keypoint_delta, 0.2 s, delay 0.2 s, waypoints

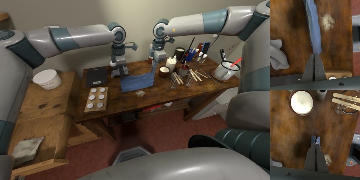R 128 407 502, 0 100 0, 25 0 -97, 2. L -85 407 448, -1 100 0, 25 0 -97, 2. Base. Head -14 50. Camera 677, 0 77 64, 100 0 0

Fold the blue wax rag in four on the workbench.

R488480553502501496499501505 L488481552498499505501499496 B500500500 E500500
